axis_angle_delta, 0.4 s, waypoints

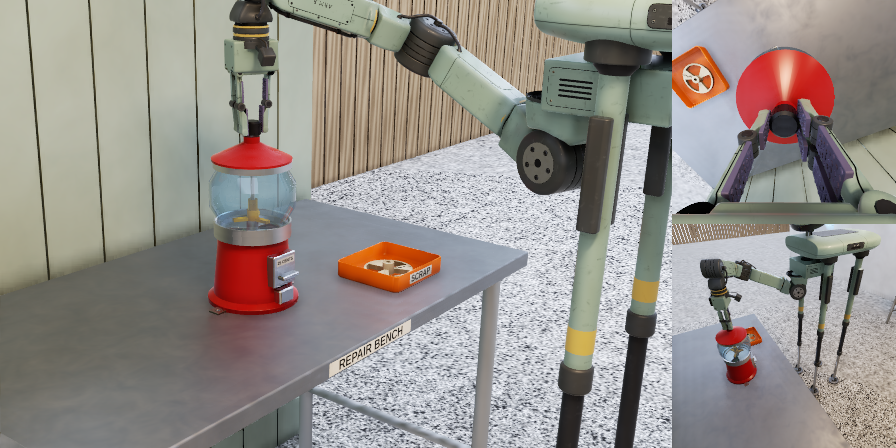R 717 229 337, 0 -1 -100, 43 90 -1, 30. Base. Camera -368 1381 645, 58 -75 -30, -79 -62 2

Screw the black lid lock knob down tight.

position: 0.1 0.0 0.0; rotation: 0.00 -0.01 -1.00 55.0; gripper: 0.0
base: 0.0 0.0 0.0
